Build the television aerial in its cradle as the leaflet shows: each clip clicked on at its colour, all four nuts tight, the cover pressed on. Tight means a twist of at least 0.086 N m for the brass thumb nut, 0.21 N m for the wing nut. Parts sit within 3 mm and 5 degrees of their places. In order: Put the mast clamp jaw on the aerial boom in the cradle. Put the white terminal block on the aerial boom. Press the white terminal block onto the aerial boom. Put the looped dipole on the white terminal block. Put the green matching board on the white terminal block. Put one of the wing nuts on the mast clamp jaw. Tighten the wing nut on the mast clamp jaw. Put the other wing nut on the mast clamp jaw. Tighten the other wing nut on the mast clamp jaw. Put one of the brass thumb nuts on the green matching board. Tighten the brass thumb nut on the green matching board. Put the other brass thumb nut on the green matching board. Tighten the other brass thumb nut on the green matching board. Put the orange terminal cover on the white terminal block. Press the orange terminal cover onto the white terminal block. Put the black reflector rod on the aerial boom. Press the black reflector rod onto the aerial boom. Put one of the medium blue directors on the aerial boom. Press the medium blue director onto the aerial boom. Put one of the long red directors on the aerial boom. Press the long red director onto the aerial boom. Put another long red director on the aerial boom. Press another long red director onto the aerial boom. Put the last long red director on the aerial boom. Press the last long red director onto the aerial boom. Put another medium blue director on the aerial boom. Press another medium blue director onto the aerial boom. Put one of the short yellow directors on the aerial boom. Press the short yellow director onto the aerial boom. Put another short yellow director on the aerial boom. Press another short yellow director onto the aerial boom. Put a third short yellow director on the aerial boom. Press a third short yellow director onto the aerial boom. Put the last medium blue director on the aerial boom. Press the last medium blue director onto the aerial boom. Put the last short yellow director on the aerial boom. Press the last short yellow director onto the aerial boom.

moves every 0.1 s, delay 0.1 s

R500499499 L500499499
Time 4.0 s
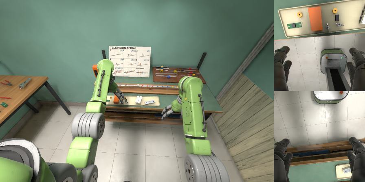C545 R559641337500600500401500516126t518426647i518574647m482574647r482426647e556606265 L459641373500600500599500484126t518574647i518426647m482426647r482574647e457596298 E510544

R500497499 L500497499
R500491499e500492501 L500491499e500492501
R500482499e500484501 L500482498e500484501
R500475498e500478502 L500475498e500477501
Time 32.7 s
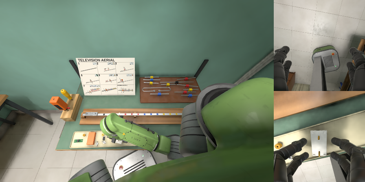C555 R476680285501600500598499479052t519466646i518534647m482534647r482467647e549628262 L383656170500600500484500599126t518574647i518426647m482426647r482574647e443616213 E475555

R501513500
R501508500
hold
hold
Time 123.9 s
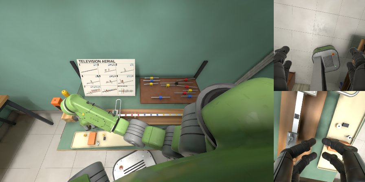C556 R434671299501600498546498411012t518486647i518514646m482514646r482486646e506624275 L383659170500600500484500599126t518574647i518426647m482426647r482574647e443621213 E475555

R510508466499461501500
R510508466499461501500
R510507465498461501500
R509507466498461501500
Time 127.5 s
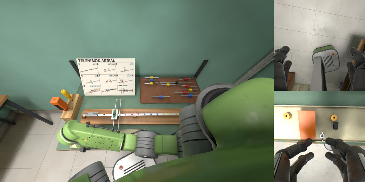C555 R437675276501600497600499508038t518473647i518526647m482526646r482474647e512625268 L383657170500600500484500599126t518574647i518426647m482426647r482574647e442619213 E475555

R482503531503503501500
R487505523502502501500
R493506514
R498504505
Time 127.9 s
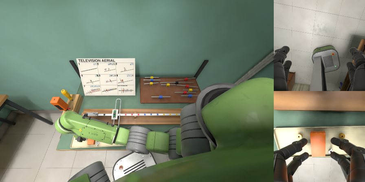C556 R431677286501600499600499505050t518467646i518533647m482533646r482466647e506624271 L383657170500600500484500599126t518574647i518426647m482426647r482574647e443619212 E475555

hold
hold
hold
R500506500501500500500
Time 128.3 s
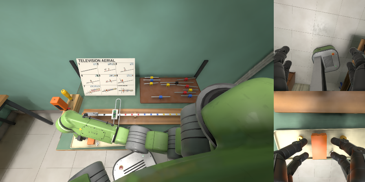C555 R430677287500600500600500505050t518467646i518533647m482534646r482466647e505624271 L383657170500600500484500599126t518574647i518426647m482426647r482574647e443619213 E475555

R500513500
R501516499
R502514499
R502508500500501501500
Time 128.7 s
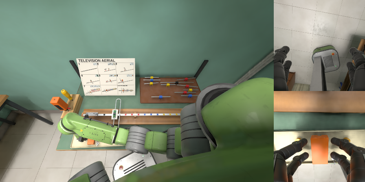C556 R430683286501600500600499505051t518467646i518533647m482534646r482466647e506626271 L383657170500600500484500599126t518574647i518426647m482426647r482574647e443619213 E475555

hold
hold
Rt500502500i500497500m500498500r500503500
Rt500504500i500495500m500492500r500505500
Rt500504500m500491500
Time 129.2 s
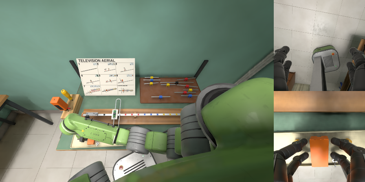C556 R430684287500600500600500505049t518468646i518532647m482533646r482467647e506626271 L383657170500600500484500599126t518574647i518426647m482426647r482574647e443619213 E475555

Rt500505500i500495500m500495500r500505500
Rt500505500i500495500m500496500r500505500
Rr500505500
Ri500496499m500495499r500505499
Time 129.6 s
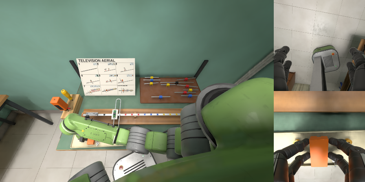C556 R430684287500600500600500505038t518473647i518527647m482526647r482473647e506626271 L383657170500600500484500599126t518574647i518426647m482426647r482574647e443619213 E475555

Rt500509498i500486496m500485496r500514496
Rt500515495i500477492m500476492r500523492
Rt500516494i500476491m500475491r500524491
Rt500515495i500478492m500478492r500523492
Rt500514496i500480493r500521493
